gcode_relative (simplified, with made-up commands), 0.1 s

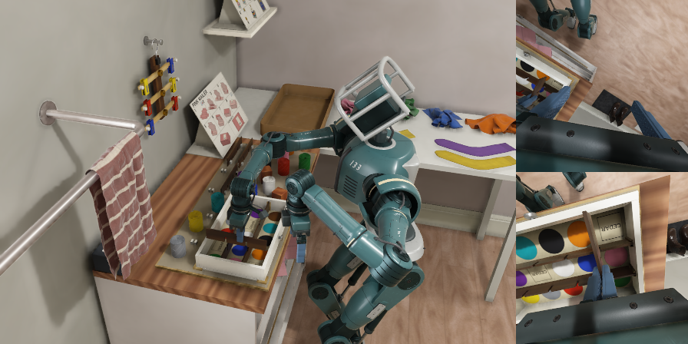R 498 80 115, 3 -1 -100, 36 93 0, 4. L 351 328 290, -1 -1 -100, 0 100 -1, 110. Base. Camera 561 1368 1210, -8 -84 -54, -100 9 0

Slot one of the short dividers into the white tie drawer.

T1 G91 G1 X-0.9 Y0.4 Z-2.3 A0.0 B0.0 C0.0 S0.0
